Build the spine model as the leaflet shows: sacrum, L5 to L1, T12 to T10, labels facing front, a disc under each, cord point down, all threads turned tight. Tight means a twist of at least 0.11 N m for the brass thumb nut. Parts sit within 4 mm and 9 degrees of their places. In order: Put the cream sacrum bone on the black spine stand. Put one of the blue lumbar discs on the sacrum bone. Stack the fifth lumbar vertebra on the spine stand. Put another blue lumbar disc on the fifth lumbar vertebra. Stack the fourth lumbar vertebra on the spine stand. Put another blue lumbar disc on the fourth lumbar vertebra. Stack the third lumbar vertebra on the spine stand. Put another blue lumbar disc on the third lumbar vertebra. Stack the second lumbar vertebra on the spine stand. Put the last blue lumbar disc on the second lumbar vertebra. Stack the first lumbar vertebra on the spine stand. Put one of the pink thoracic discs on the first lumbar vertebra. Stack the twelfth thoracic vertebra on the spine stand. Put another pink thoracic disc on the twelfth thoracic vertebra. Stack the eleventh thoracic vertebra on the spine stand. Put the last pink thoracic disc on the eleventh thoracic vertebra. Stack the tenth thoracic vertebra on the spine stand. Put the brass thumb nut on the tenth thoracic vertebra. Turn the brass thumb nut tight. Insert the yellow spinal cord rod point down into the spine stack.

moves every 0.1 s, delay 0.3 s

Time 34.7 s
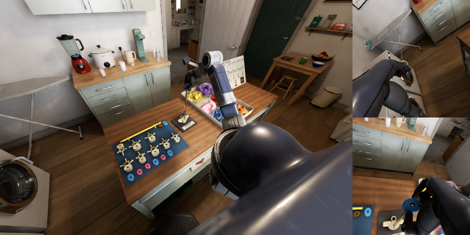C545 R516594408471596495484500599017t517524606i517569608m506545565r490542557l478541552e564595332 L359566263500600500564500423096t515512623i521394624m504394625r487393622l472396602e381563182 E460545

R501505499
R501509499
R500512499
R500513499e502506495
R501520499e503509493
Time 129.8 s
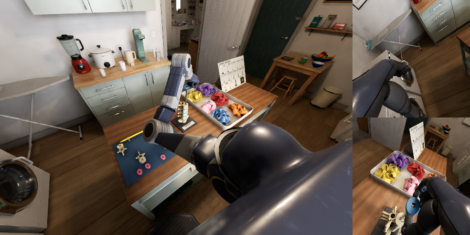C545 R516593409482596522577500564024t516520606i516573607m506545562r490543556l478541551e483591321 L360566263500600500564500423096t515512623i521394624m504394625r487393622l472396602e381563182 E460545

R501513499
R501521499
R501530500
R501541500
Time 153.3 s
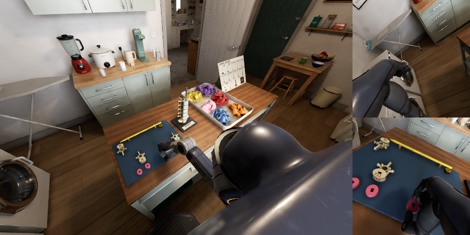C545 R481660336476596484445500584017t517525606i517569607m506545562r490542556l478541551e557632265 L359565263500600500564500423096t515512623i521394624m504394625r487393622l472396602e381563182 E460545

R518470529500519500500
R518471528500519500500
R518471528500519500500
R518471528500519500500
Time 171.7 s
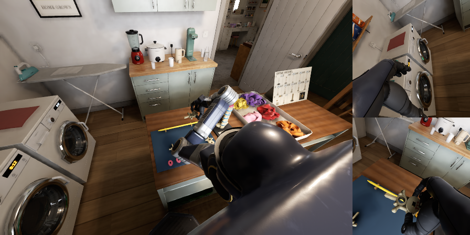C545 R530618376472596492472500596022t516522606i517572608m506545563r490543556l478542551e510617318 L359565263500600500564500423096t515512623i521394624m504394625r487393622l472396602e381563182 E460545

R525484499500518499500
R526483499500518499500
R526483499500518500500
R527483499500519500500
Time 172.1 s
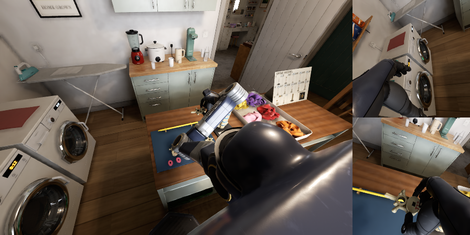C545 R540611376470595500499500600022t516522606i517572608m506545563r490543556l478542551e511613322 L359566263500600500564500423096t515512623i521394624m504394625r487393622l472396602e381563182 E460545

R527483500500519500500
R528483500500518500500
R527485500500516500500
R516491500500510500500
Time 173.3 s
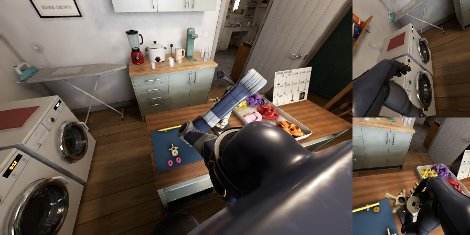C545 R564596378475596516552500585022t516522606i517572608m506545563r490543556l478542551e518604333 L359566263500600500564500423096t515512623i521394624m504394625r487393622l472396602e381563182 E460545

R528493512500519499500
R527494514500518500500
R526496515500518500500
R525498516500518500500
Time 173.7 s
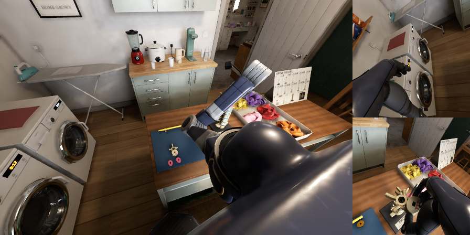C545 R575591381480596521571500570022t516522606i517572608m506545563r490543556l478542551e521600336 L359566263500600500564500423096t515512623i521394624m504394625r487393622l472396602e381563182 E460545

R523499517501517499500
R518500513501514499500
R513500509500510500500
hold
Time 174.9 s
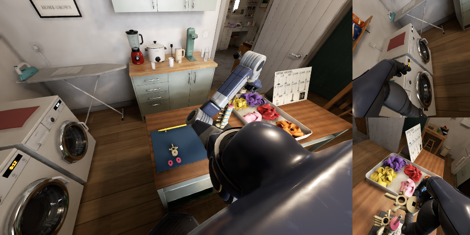C545 R593589393490596528594500534022t516522606i517572608m506545563r490543556l478542551e526594340 L359566263500600500564500423096t515512623i521394624m504394625r487393622l472396602e381563182 E460545

R488506501505500501500
R494508500
R499507500
R501505500500499501500
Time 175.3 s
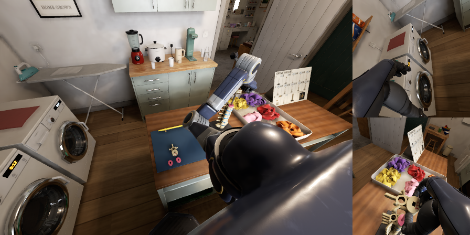C545 R586590394489593535594499534022t516522606i517572608m506545563r490543556l478542551e521598337 L359566263500600500564500423096t515512623i521394624m504394625r487393622l472396602e381563182 E460545

Re497498501
hold
R500500499
R500501499
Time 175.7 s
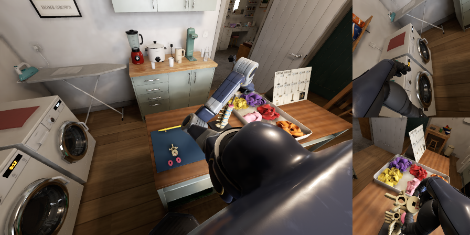C545 R586592395488593535594499535022t516522606i517572608m506545563r490543556l478542551e521599337 L359565263500600500564500423096t515512623i521394624m504394625r487393622l472396602e381563182 E460545

R501505499
R501510499
R501512499
R500514499
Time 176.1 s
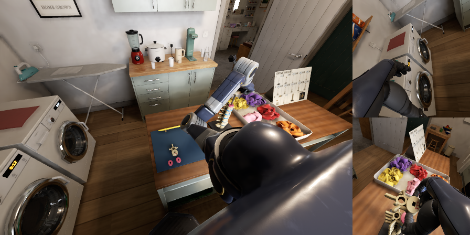C545 R586593395488593535594499535022t516522606i517572608m506545563r490543556l478542551e520599337 L359565263500600500564500423096t515512623i521394624m504394625r487393622l472396602e381563182 E460545

R500522499
R501530499
R501534499t502508498i501492497
R501532499
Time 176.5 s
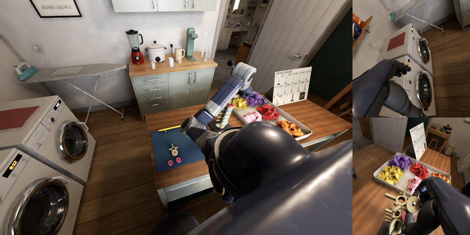C545 R586598395488593535594499535022t516522606i517572608m506545563r490543556l478542551e519601335 L359565263500600500564500423096t515512623i521394624m504394625r487393622l472396602e381563182 E460545

R501523499
R500512499t501506498i501494498
R500506499t500502500i500498500
Rt499499500i500501500
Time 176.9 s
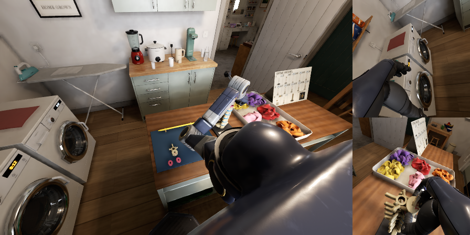C545 R586612395488593535594499535022t517522606i517572608m506545563r490543556l478542551e518611328 L359565263500600500564500423096t515512623i521394624m504394625r487393622l472396602e381563182 E460545

Rt499498500i500502500
Rt499496500i500504500
Rt498496501i500504500
Rt499496501i499504500m500499505r500498503l500498504
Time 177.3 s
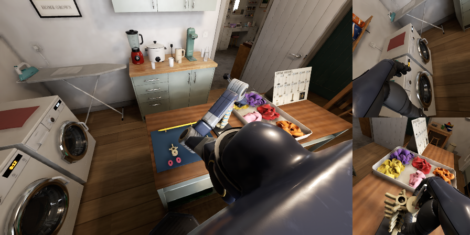C545 R586613395488593535594499535023t517521607i517573608m506545563r490543556l478542551e518611327 L359565263500600500564500423096t515512623i521394624m504394625r487393622l472396602e381563182 E460545

Rt500498500m500498507r500497504l500499503
Rr500498506l501498506
Rm500500504l500500503
Rm500500504l500500503
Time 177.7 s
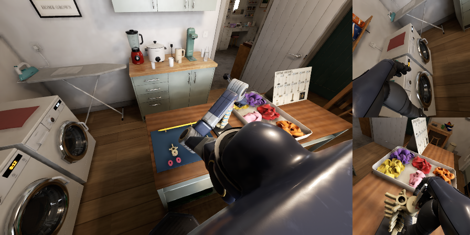C545 R586613395488593535594499535030t515516607i516578608m506543566r490541559l478540554e518611327 L359565263500600500564500423096t515512623i521394624m504394625r487393622l472396602e381563182 E460545

Rm500500505r500500502l500500502
Rm500501506r500500502
Rm500501507r500500502
Rm500502507r500500502l501500501
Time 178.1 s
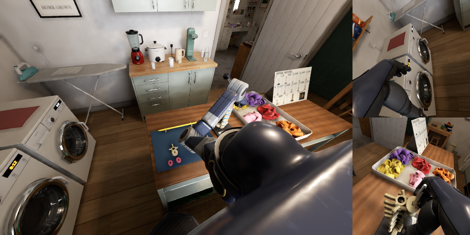C545 R586613395488593535594499535029t516516607i516578608m506542571r490541563l478540557e518611327 L359565263500600500564500423096t515512623i521394624m504394625r487393622l472396602e381563182 E460545

Rm500502506
Rl500499501
R502502500r500500501l500499501
R503493496
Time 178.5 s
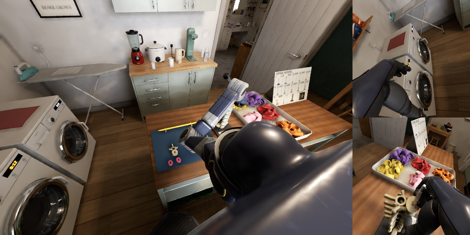C545 R586613395488593535594499535029t516516607i516578608m506543575r490540565l479540559e518611327 L359566263500600500564500423096t515512623i521394624m504394625r487393622l472396602e381563182 E460545

R504485489t500503500i500499500m500501500
R503481473500498500500t500505499i500496499m500499496r500500499l500500499
R496487462500494500500t501511498i502490497r500500497l501500497
R479503463500489500500t500501500i500498500r499500500l501500500
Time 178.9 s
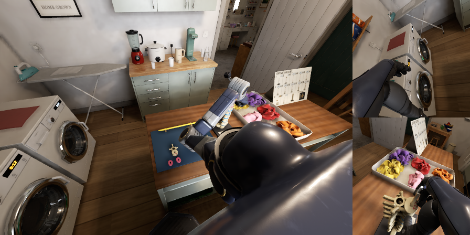C545 R586609392488593535594499535030t516516607i516578608m506545578r490540566l479539560e518610328 L359565263500600500564500423096t515512623i521394624m504394625r487393622l472396602e381563181 E460545

R464518469499486499500r500500501l500500501
R458524473499484499500t500495501
R457525474499483500500
R457525473499483500500
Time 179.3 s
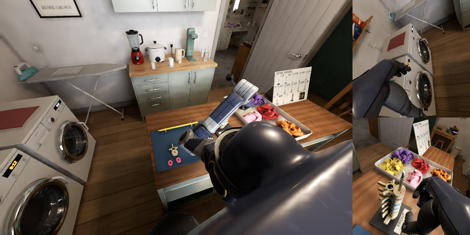C545 R578609378484593533588498548022t516521606i517573607m506543574r490540565l479539559e515617321 L359565263500600500564500423096t515512623i521394624m504394625r487393622l472396602e381563182 E460545

R458525473499483499500
R458525473499483500500
R459524474499483500500
R462522475499484500500
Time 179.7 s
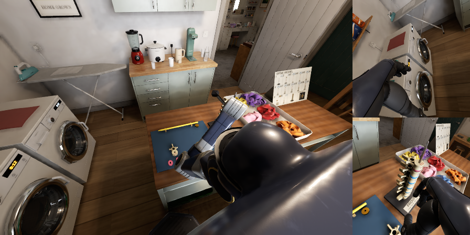C545 R559620366478594527573497568025t516519607i516575608m506543574r490540566l478539560e514629298 L359565263500600500564500423096t515512623i521394624m504394625r487393622l472396602e381563182 E460545

R464521477499485500500
R462522477499485500500e568495439
R459524475499484500500
R457526473499483500500
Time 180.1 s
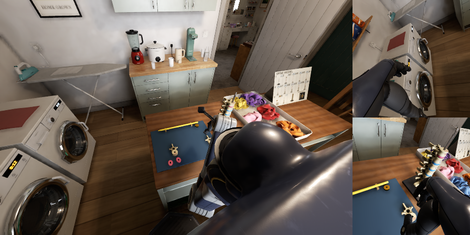C545 R542629355474595520555497583025t516519607i516575608m506543574r490540566l478539560e532636268 L359565263500600500564500423096t515512623i521394624m504394625r487393622l472396602e381563182 E460545

R456525473499482500500
R457525474499483500500
R457525474499483500500
R457525474499483500500
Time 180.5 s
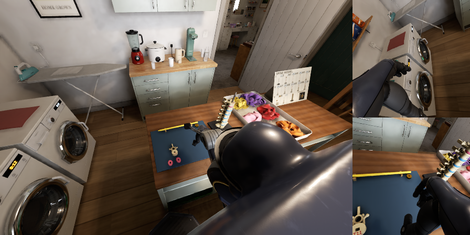C545 R523639344472595512533498594025t516519607i516575608m506543574r490540566l478539560e557628249 L359565263500600500564500423096t515512623i521394624m504394625r487393622l472396602e381563182 E460545

R457525474499484500500
R459526475499485500500e514496508
R462527476499486500500
R473526483499490500500
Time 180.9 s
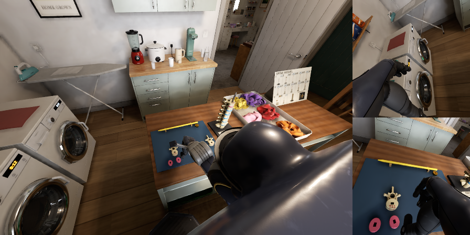C545 R506648334471596504512499599025t516519607i516575608m506543574r490540566l478539560e565624247 L359565263500600500564500423096t515512623i521394624m504394625r487393622l472396602e381563182 E460545

R487523491500495500500
R496515497
R500507499
hold
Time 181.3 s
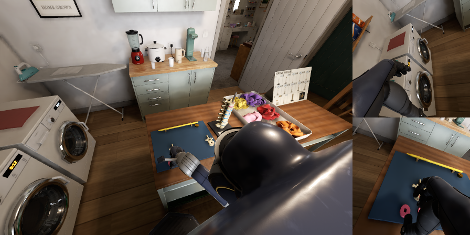C545 R492660325471596498494500600025t516519607i516575608m506543574r490540566l478539560e569623250 L359565263500600500564500423096t515512623i521394624m504394625r487393622l472396602e381563182 E460545

hold
R501507501
R501514502
R500517502
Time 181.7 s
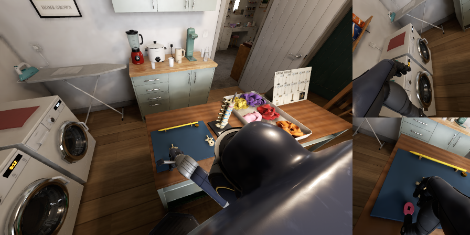C545 R491662325471596498493500600025t516519607i516575608m506543574r490540566l478539560e570623250 L359565263500600500564500423096t515512623i521394624m504394625r487393622l472396602e381563182 E460545

R500517501
R500514500
R501509499
R501505499
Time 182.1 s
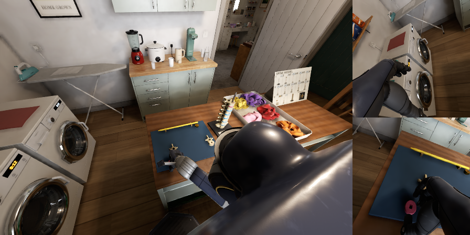C545 R491667326471596498494500600025t516519607i516575608m506543574r490540566l478539560e569623250 L359565263500600500564500423096t515512623i521394624m504394625r487393622l472396602e381563182 E460545

hold
hold
Rt500504500i500496500
Rt501512500i501488500
hold
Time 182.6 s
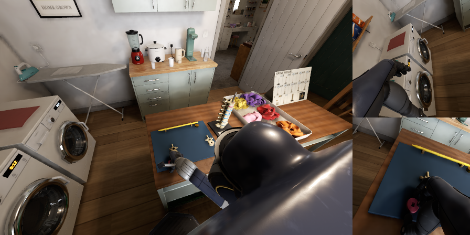C545 R491670326471596498494500600025t517519606i516575607m506543574r490540566l478539560e569623250 L359565263500600500564500423096t515512623i521394624m504394625r487393622l472396602e381563182 E460545

Rt500501500i500500499
Rt500500499i501499498m500500498r500500498l501500498
Rt500503498i501495497m500500497r500500497
Rt499504498m500500497l501500497
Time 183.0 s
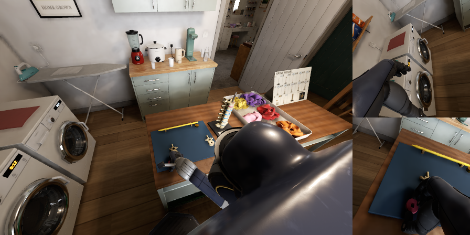C545 R491670326471596498494500600016t517525607i517569608m506543574r490540566l478539560e569623250 L359565263500600500564500423096t515512623i521394624m504394625r487393622l472396602e381563182 E460545

Rt500506499i501493499m500500497r500500497l501500497
R501500500i501494499m500500497r500500497
R501496500t500503500i501497500m500500497r500500497l500500498
R501489500i500497499m500500497r500500497l500500498
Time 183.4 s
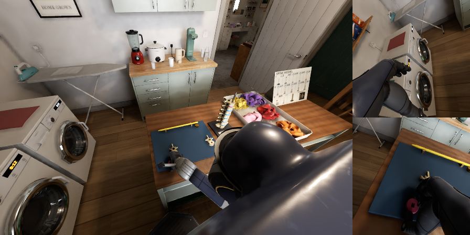C545 R491670325471596498494500600016t517525606i517569607m506543571r490540563l479539557e569623250 L359565263500600500564500423096t515512623i521394624m504394625r487393622l472396602e381563182 E460545

R503480502500501500500t500503499m500500497l500501498
R508473505500503500500m500500497r499501498
R520469512500507500500m500501498l500501499e499500499
R531469519500511500500e496501497
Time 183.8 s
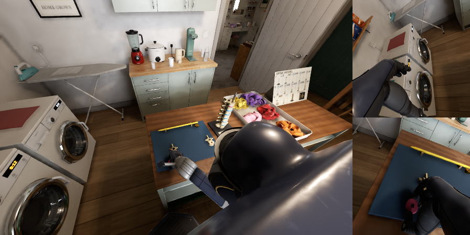C545 R492667326471596498494500600016t517524607i517568608m506543568r491540560l479539554e569623249 L359565263500600500564500423096t515512623i521394624m504394625r487393622l472396602e381563182 E460545

R537471522500514500500e490504496
R538473524500515500500r500501499l500501500
R538473524500516500500t500504498i501496498l500501499
R538473524500516500500i501495498m500500499
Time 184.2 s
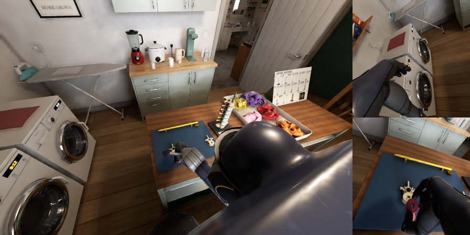C545 R501653332471596502507500600017t517525607i517568608m506544565r490541558l479540553e568623249 L359565263500600500564500423096t515512623i521394624m504394625r487393622l472396602e381563182 E460545

R539473524500516500500r500501499
R539473525500516500500m500500498r500501499
R538473525500516499500t500505498i501494498l500500499
R538474524500516499500t500506498i501493498m500501499r500501499
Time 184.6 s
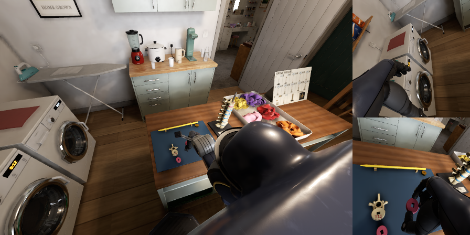C545 R518641343472596509530500595017t517525606i517569608m506544565r490542558l478541552e558628250 L359565263500600500564500423096t515512623i521394624m504394625r487393622l472396602e381563182 E460545

R538474523500517499500t500507498
R538473523500517500500i501492497
R538473524500517500500
R539473525500517499500
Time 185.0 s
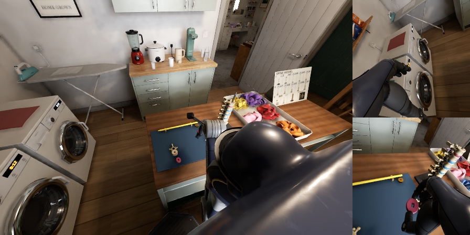C545 R537627355475596516555500584017t517525606i517568608m506545563r490543556l478541551e528636273 L359565263500600500564500423096t515512623i521394624m504394625r487393622l472396602e381563182 E460545

R539473525500516499500
R539472525500516499500
R539472524500517498500
R539472524500517498500
